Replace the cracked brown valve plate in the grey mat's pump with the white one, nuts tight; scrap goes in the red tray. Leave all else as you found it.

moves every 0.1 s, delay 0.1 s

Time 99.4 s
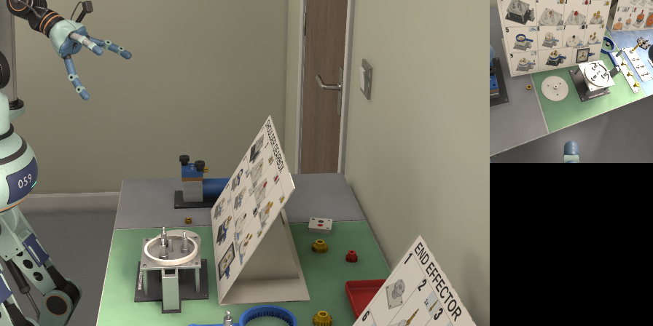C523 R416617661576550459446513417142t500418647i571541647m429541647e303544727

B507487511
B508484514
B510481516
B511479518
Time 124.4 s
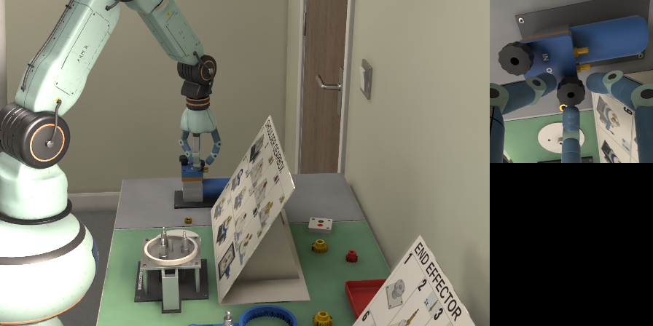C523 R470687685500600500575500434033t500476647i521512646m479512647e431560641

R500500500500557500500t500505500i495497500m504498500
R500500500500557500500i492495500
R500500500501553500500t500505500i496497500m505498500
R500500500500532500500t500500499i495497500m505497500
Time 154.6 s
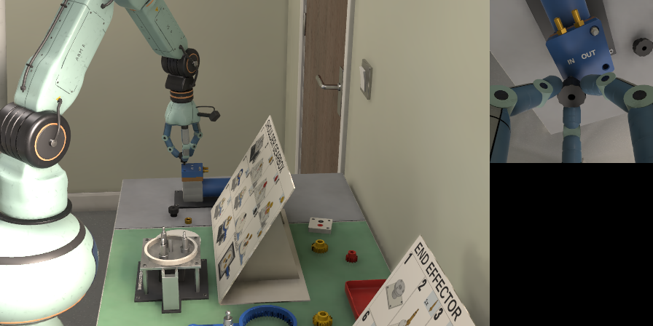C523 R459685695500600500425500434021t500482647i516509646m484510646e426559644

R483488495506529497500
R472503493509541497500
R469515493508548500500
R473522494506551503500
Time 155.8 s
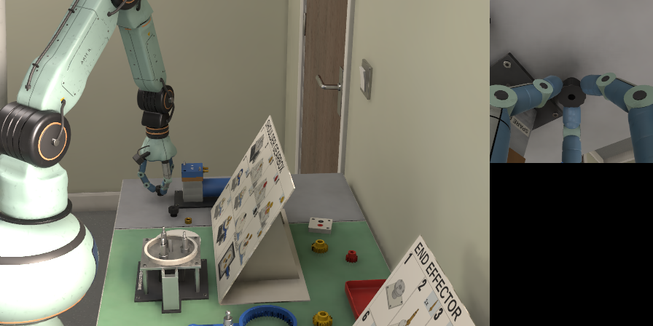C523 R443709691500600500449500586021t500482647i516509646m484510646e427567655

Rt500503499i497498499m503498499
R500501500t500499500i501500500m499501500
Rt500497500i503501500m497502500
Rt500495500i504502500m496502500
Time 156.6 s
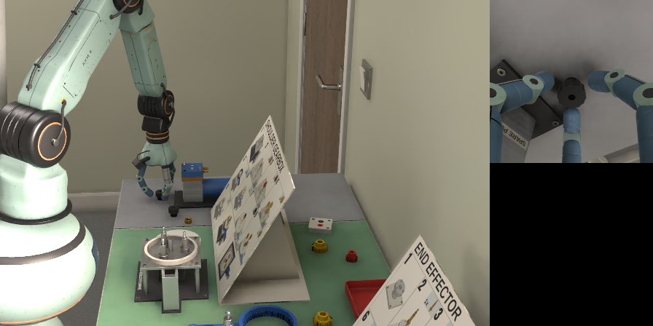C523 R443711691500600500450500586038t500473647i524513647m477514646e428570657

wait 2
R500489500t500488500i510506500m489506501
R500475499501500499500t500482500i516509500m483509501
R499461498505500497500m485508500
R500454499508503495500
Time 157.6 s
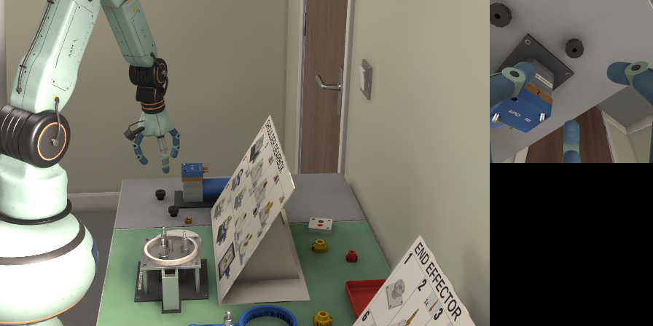C523 R446686691507599512472491596074t500455647i539523647m461523647e418553638

R518481500503552506500
R520484499502553507500
R522489499500553507500
R523496499498552507500
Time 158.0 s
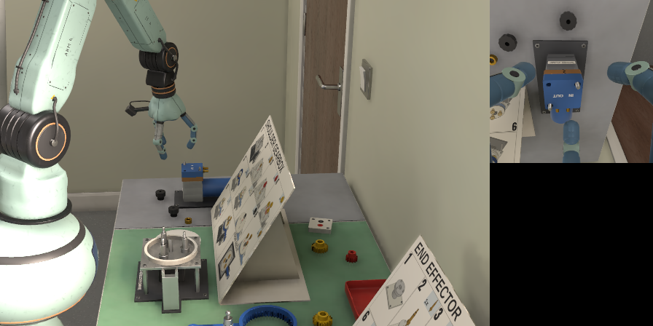C523 R453677690507599510548488587075t500455647i539523647m461523647e418551633

R520507499496550507500
R515517500496547506500
R508520500497536504500
R502517500498523502500
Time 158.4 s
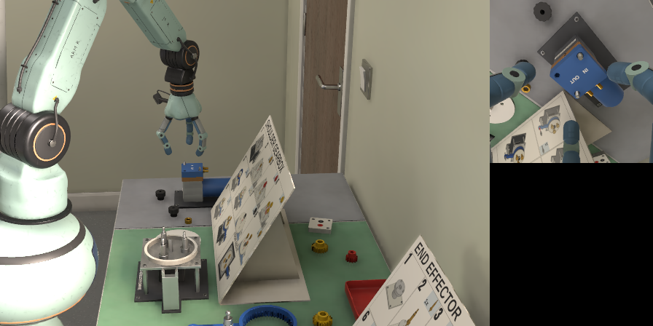C523 R462679690501600501596498529075t500455647i539523647m461523647e424555638

R500510500500512500500
hold
hold
hold
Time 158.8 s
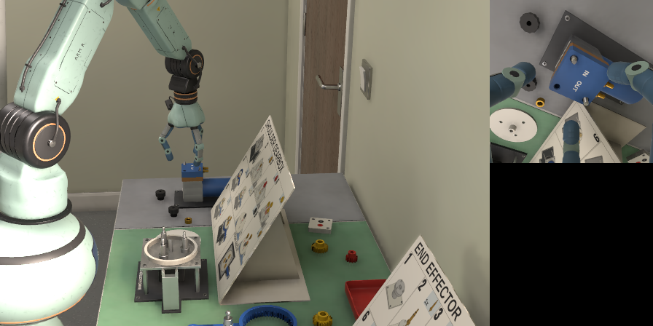C523 R462684689500600500600500507075t500455647i539523647m461523647e427558641

R501510500500499500500
R501520500
R501520501
R500515500t500506500i495497500m505497500
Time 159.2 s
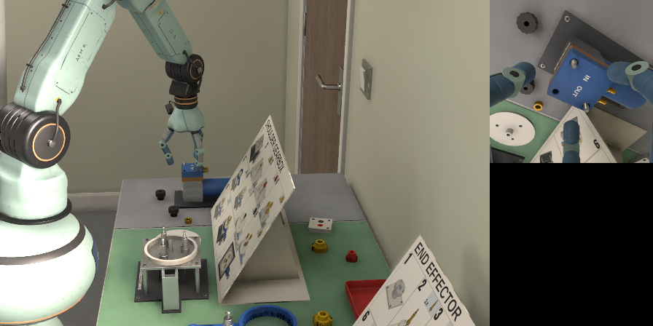C523 R463689689500600500600500508075t500455647i539523647m461523647e429560643

R500508500t500512500i490494500m510494500
Rt500513500i490494500m510494500
R500500500t500513500i501501500m510494500
Rt500513500m500501500
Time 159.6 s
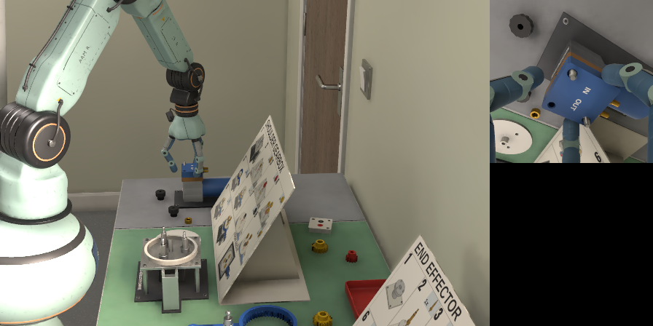C523 R463693690500600500600500508060t500465647i535519647m466519647e430562645

Rt500513499
Rt500501499i493497499m505498499
R500500500t500501497i486492497m511494497
Rt500505496i481489495m517491495
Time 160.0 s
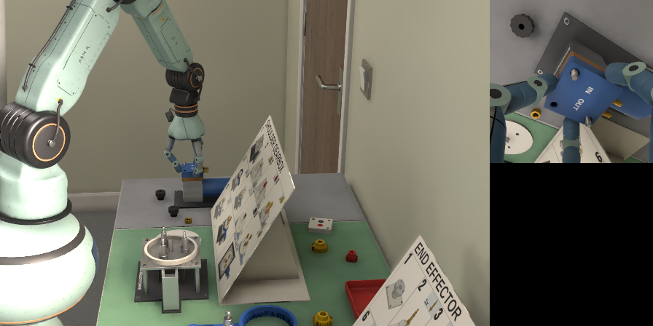C523 R462693690500600500600500508054t500476647i537521647m467519647e430562645

Rt500508496
Ri483493495m516494495
hold
hold
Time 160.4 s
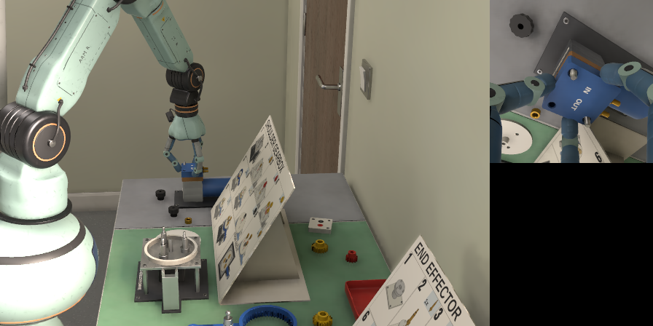C523 R463693690500600500600500508050t500475645i535518647m468516647e430562645

R500488500
R500476500500499500500
R499469501501497498500
R499469507504494496500
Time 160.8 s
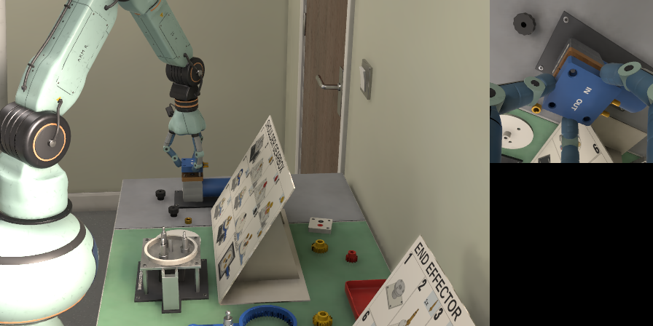C523 R463688690500600500600500509050t500475645i535518647m468516647e428559643

R498480524508489493500
R497498541511484491500
R498521546507481493500t500507498m517495495
R499540542501480496500
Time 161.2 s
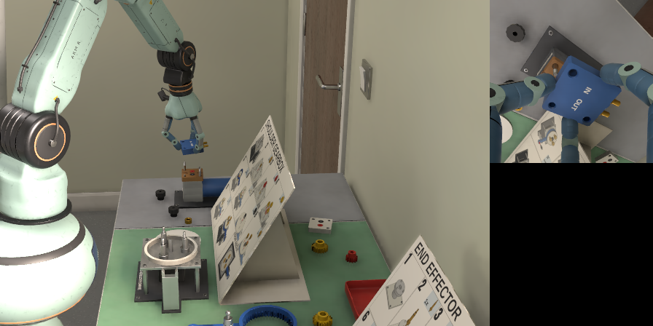C523 R462680700509599512596488524050t500475645i535518647m468516647e423556641

R500552531493481502500
R501554519488483507500
R501548509490487506500
R501537503494492503500
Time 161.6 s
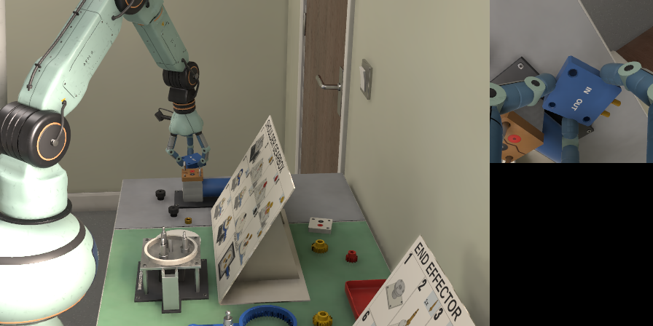C523 R462700713503600505586495551050t500475645i535518647m468517647e431573659

R500525500
R500515500500499500500t500505498i487495497m513496496
R500506500t500502499i496498499m504499499
Rt500499500i501500500m499501500
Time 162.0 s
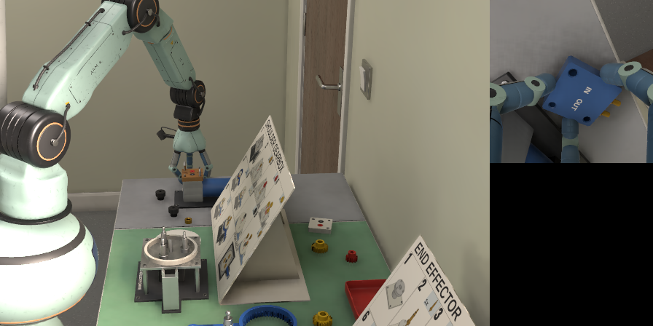C523 R462712714500600499582500557050t500475645i535518647m468517647e434583665

Rt500497500i503502500m497502500
Rt500495500i504503500m496502500
Rt500481501i510508500m489507500
Ri507506500m493505500
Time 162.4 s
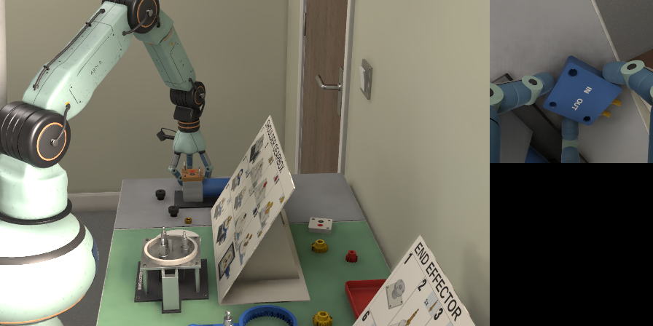C523 R462713714500600500582500557057t500472646i538519647m465518647e434583665

Ri501503500m497503500
Ri496499500m501500500
hold
Rt500499500
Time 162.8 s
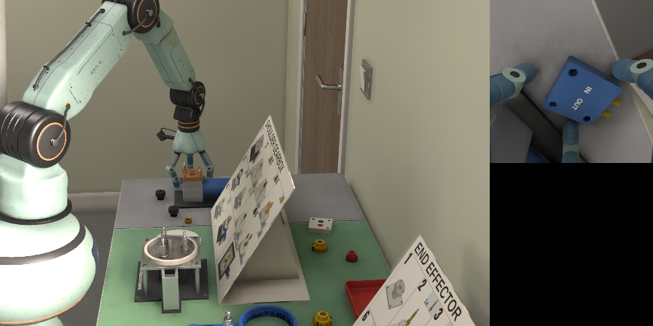C523 R462713714500600500582500557078t500455647i542524647m459523647e434583665

Rm501500500
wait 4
R500501500
hold
hold
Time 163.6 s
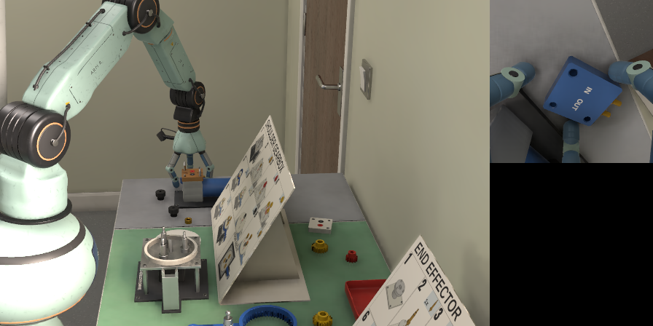C523 R462713714500600500582500557076t500455647i540523647m460523647e434583665

hold
R500490500
R499479499
R499469496504500498500
R500464493509500495500
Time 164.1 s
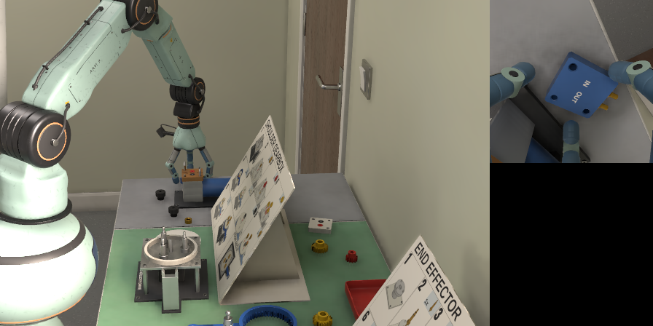C523 R462708714500600500582500557076t500455647i540523647m460523647e433580664

R500459484510503494500
R500457474509509495500
R501459465505518499500
R502466461500525504500
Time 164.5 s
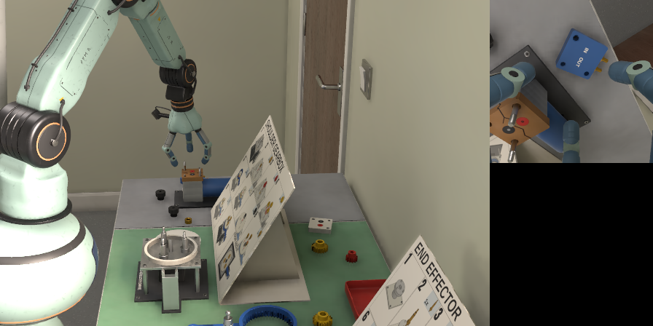C523 R462691707509599513585485551076t500455647i540523647m460523647e427563649

R502484463493527508500
R502503470489523510500
R502515482491516508500
R501518494495510504500
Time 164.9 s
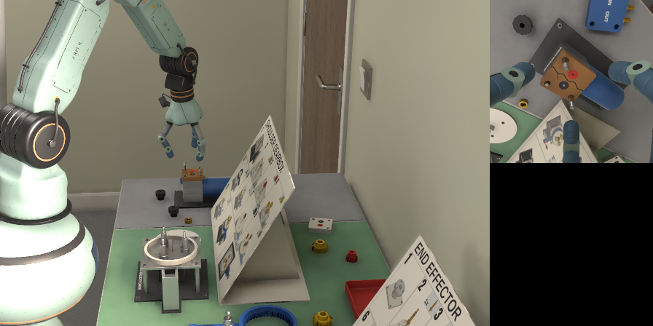C523 R462683691503600504598496518076t500455647i540523647m460523647e425557640

R500512499
hold
hold
hold
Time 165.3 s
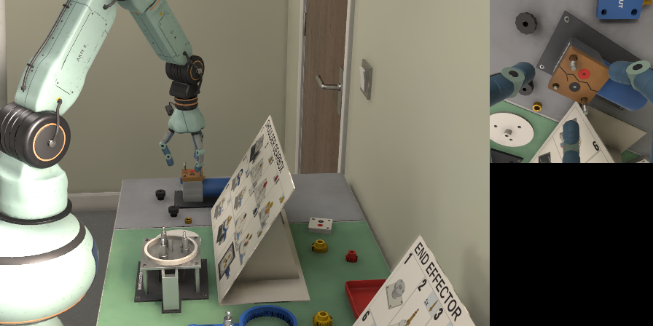C523 R463688690500600500600500509076t500455647i540523647m460523647e428560643

R500511500500501500500
R500520500
R501520500
R500515500t500506500i495497500m505497500
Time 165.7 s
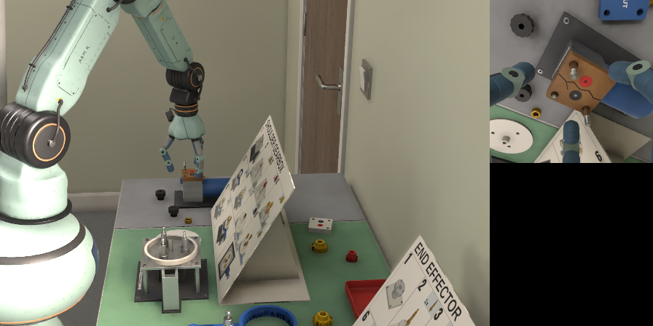C523 R463694690500600500600500508076t500455647i540523647m460523647e430562645

R500508500t500512500i490494500m511494500
R500502500t500512500i489494500m511494500
Rt500512500i493496500m511494500
Rt500512500i501501499m500500499
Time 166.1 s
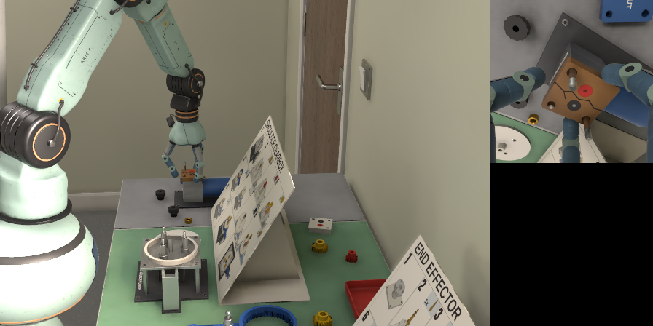C523 R463696690500600500600500508059t500466647i535519647m467519648e432564647

Rt500512500
Rt500504500i496499499m505498499
Rt500501498i489494498m512494497
Rt500504496i483491496m517491495
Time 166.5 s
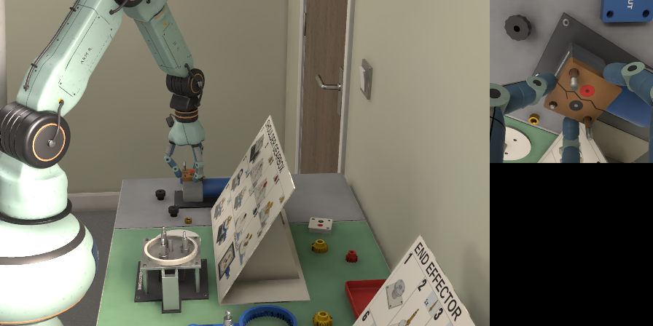C523 R463696690500600500600500508053t500475647i536520647m467518647e432564647

Rt500508496i481491495m518491494
Rm518493495
hold
hold
R500489500t500507497i482493495m518494495
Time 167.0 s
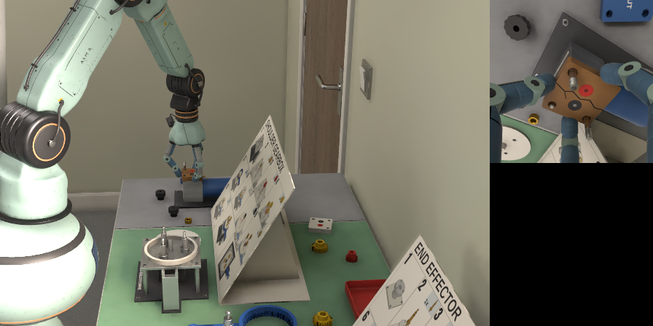C523 R463696690500600500600500508050t500475646i535518647m468516647e432564647

R500478500
R499474500
R501473499
R506468494501500500500
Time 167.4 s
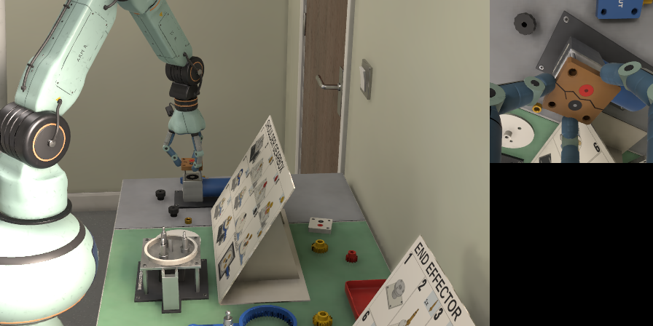C523 R463687690500600500600500508050t500475645i535518647m469516647e429560643

R513462486502502498500
R523462475504508496500
R532464467506514494500
R535467464508517492500
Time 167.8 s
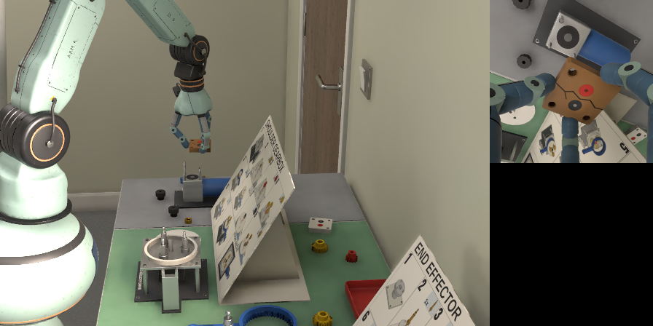C523 R471671682505600505600495500050t500475645i535518647m469516647e423552632

R535467464509518491500
R535467463509520490500
R535468463509521489500
R536471463508520490500i482494495m518495495
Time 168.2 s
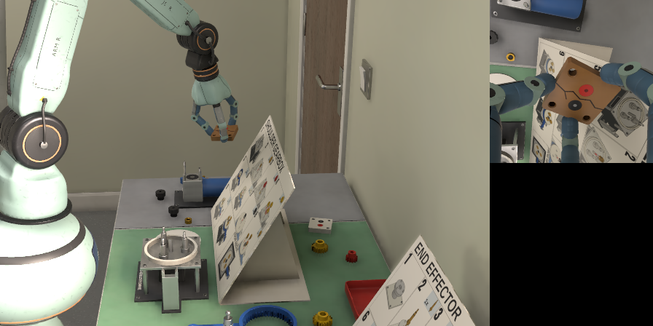C523 R487657666521596516594484470050t500475645i535518647m469516647e416546617

R536473463507520491500
R536476463505520493500
R535480464504518496500
R535484464503517498500
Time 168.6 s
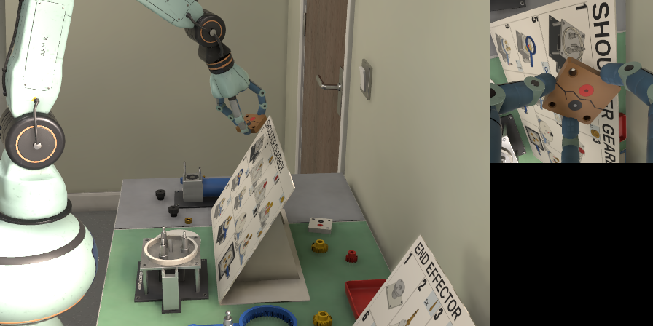C523 R503645649537591516578479442050t500475645i535518647m469517647e410543610

R535486464502516499500
R535489464502515499500
R535492464502514499500
R533496465500512499500
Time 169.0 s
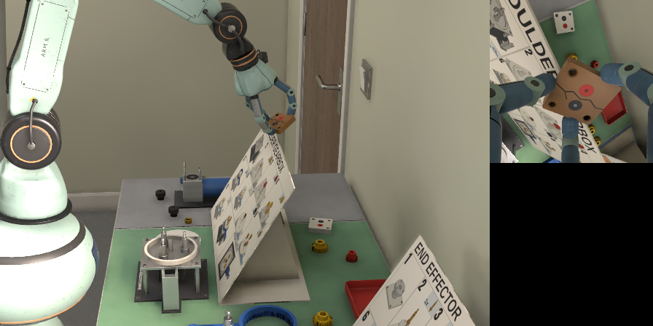C523 R518639633541590511562481424050t500475645i535518647m469517647e415544609

R532501465499509498500
R532506464498505498500
R532511462496502498500t500506498i481495495m519495494
R533518460495501499500
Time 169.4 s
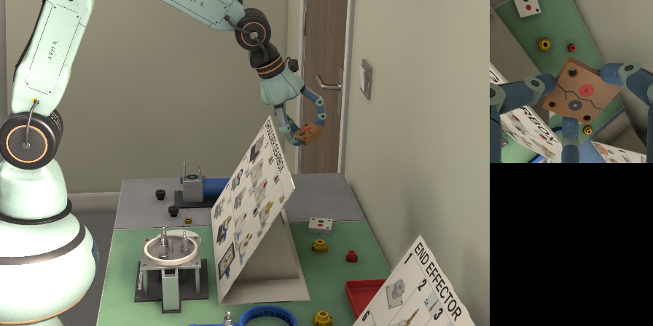C523 R532640617544590506553479418050t500475645i535518647m469517647e424547607

R533524458495501500500
R531530458496501503500
R529536459496500506500
R526541462497500509500
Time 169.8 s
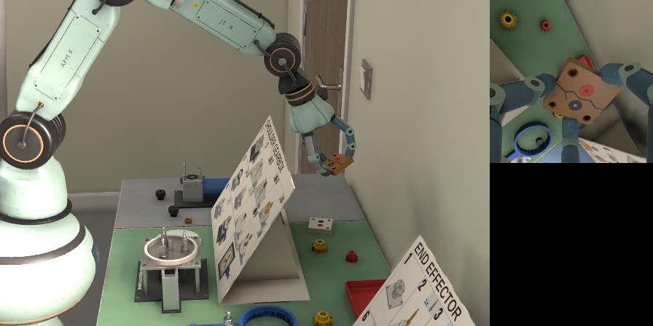C523 R546652598541591500553476419050t500475645i535518647m469517647e440555604

R523544464498501512500
R522546465499501513500
R521547465499500513500
R521546465500500513500
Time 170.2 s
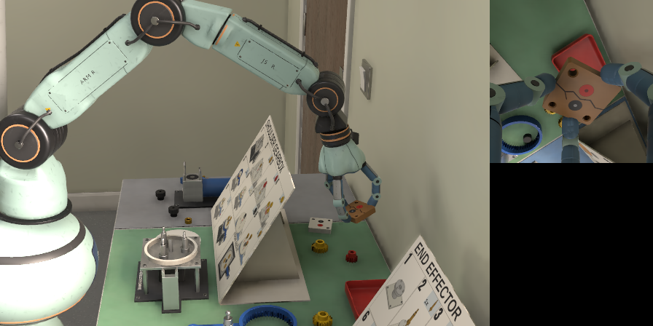C523 R556671582523597498556485419050t500475645i535518647m469517647e460572597

R520545467501500511500
R517545471501500508500
R514543476500500506500
R509534486
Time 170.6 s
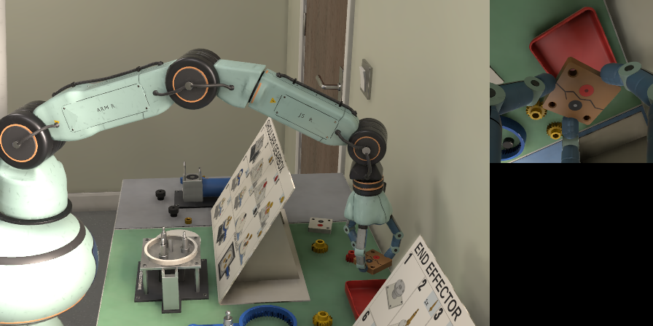C523 R563692569506600499558496419050t500475645i535518647m469517647e476600588

R504525495500500500500t500505499
R501512499
R500504500
Rt500505498
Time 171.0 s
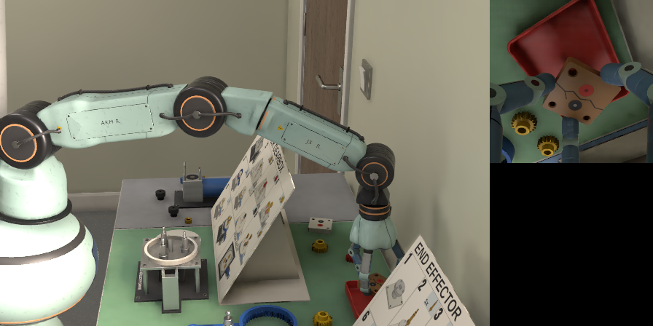C523 R565701566505600499558496419051t500475646i535518647m469517647e480613585

hold
R500501500
R498509500500503500500i480495495
R496517499500505500500
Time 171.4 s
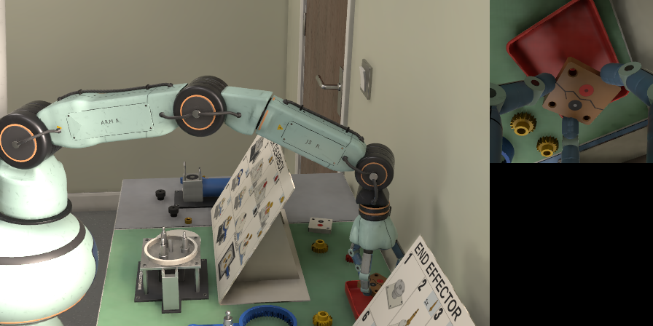C523 R565701566505600499558496418051t500475646i535518647m469517647e480613585

R498519499
R499518499
R500515500
R500510500t500503499i486495497m514496497
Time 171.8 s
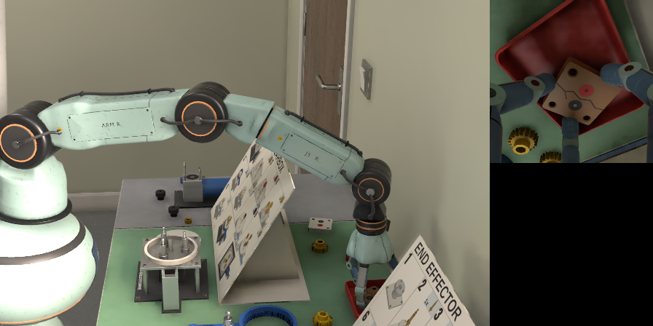C523 R564710566505600499555496416051t500475646i535518647m469517647e481616585

R500504500t500501499i495499499m505499499
R500500500t500499500i501501500m499501500
R500497500t500497500i503502500m497502500
R500494500t500495500i504502500m496502500
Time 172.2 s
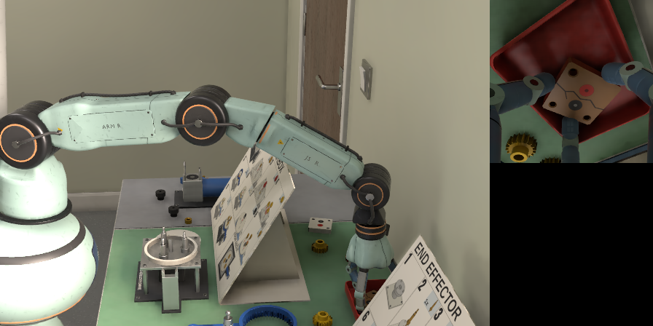C523 R564711566505600499555496416054t500474646i537519647m467518647e481618585

R500491500t500488501i504504500m496503500
R500489500i500502500m499502500
R500492500i496500500m501500500
Rt500497500i494498500m502500500
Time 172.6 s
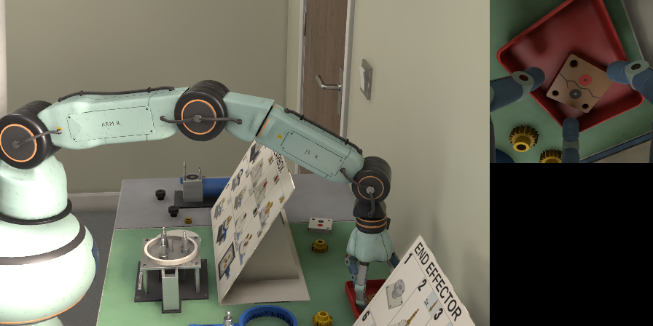C523 R564707566505600499555496416066t500463646i539522647m464520647e481615585

hold
hold
R500489501500496500500t500493500i504502500m496503500
R499478504499489499500i505503500m495503500
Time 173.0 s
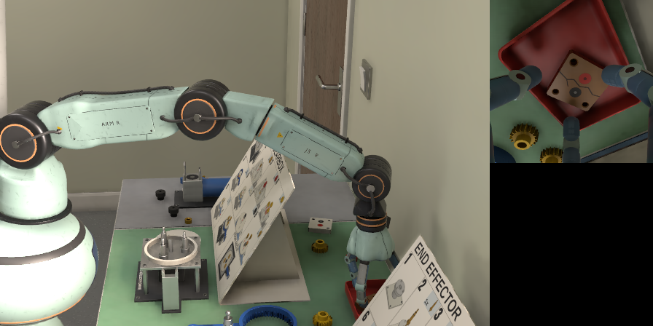C523 R564706566505600499555496417063t500461646i534520647m465520647e480615585

R497476517498475497500
R494482532496462496500
R493489540494455494500
R492494543493451493500
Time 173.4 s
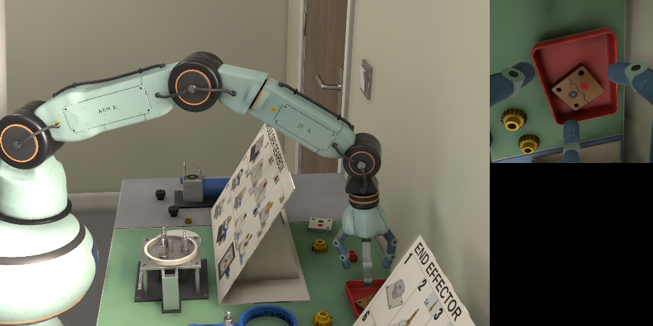C523 R562697575511599498585489449075t500455646i539523647m461523647e477602589

R492497542492451493500
R492497540492451493500
R493497539491451496500
R493497538490451498500
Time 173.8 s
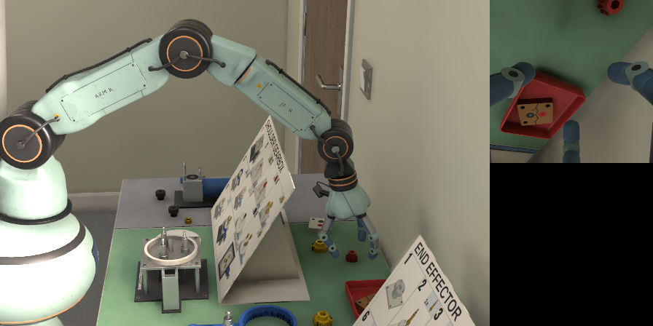C523 R559696594523597499595477522075t500454646i539523647m461523647e472588599

R494497538490451499500
R494498538489450500500
R494498538489450500500
R494497538489451500500
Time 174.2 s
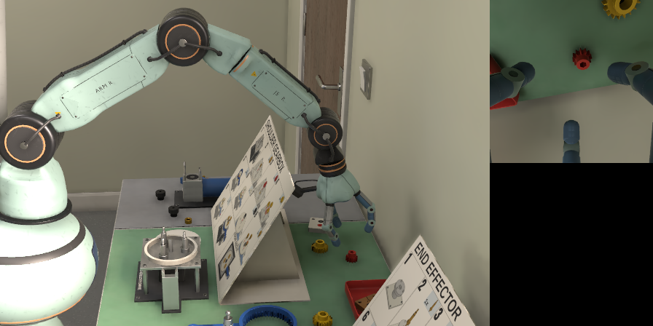C523 R556695611525597501552486584075t500454646i539523647m461523647e469585607

R494497538490451500500
R494498538490451501500
R494497539490451503500
R494497540490451505500
